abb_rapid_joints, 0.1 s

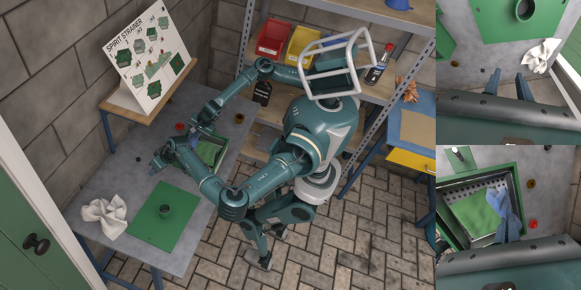R joints 96 -16 -108 64 -95 69 -17, 495 166 139, 32 6 -94, 93 16 33, 3. L joints 119 77 -123 105 75 -66 21, 494 444 194, 41 14 -90, 13 97 21, 32. Torso joints 406. Base. Camera -6 985 1228, 27 -59 -76, -86 -51 9
T_ROB_R: MoveAbsJ [96.1,-15.7,-107.7,63.8,-94.7,68.5,-16.9], vmax, fine, tool0;
T_ROB_R: g_MoveTo 2.8;
T_ROB_L: MoveAbsJ [119.1,76.7,-123.4,104.8,75.3,-66.2,20.8], vmax, fine, tool0;
T_ROB_L: g_MoveTo 32.4;
Set_torso [405.6];
Set_base [0.0,0.0,0.0];

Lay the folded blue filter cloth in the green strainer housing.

T_ROB_R: MoveAbsJ [95.4,-15.3,-108.6,66.6,-95.5,68.0,-14.3], vmax, fine, tool0;
T_ROB_R: g_MoveTo 4.6;
